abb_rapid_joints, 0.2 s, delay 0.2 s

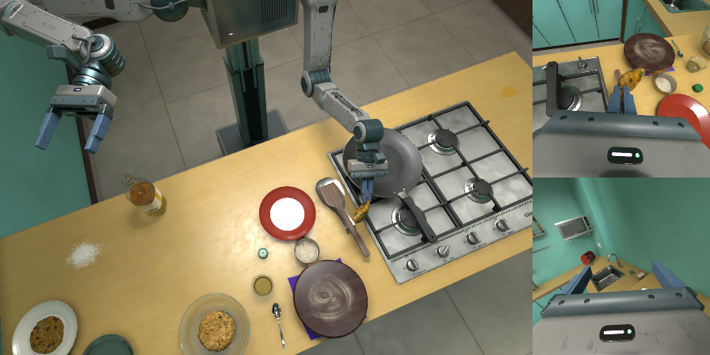R joints 12 106 132 24 -72 -79, 533 -530 633, 85 -53 -7, -53 -82 -19, 110. L joints 24 -9 93 7 -68 -19, 738 119 185, 73 -26 -63, -33 -94 1, 4. Torso joints 941. Camera 974 -273 1167, -39 12 -91, 37 93 -4
T_ROB_R: MoveAbsJ [12.4,105.9,132.0,23.8,-72.0,-79.1], vmax, fine, tool0;
T_ROB_R: g_MoveTo 110.0;
T_ROB_L: MoveAbsJ [24.0,-9.1,92.7,7.5,-68.4,-18.8], vmax, fine, tool0;
T_ROB_L: g_MoveTo 3.8;
Set_torso [941.5];

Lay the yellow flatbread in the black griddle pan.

T_ROB_L: MoveAbsJ [13.1,-0.2,106.0,9.8,-72.2,-10.9], vmax, fine, tool0;
T_ROB_L: g_MoveTo 5.3;
